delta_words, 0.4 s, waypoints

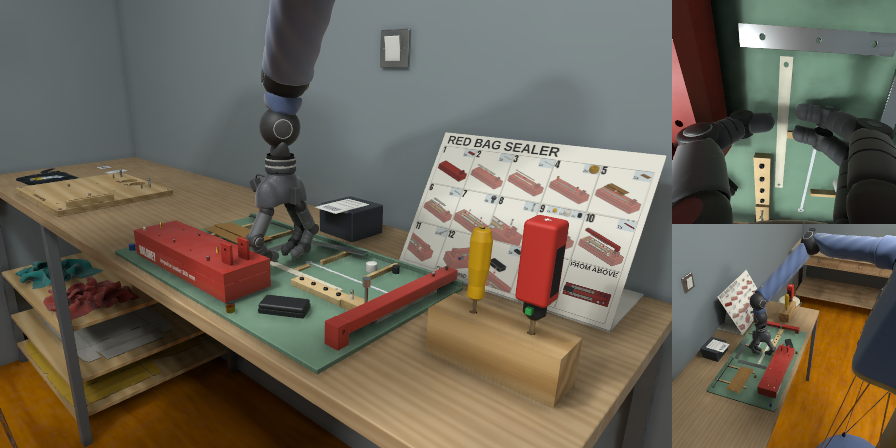R -110 376 957, -1 100 -2, 70 2 72, 22, tips 0 -23 159, 15 22 160, -15 22 160. Camera 406, 0 30 95, 100 0 0

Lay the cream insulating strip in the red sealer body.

R down 21 close 1t500500500i500500500m500500500
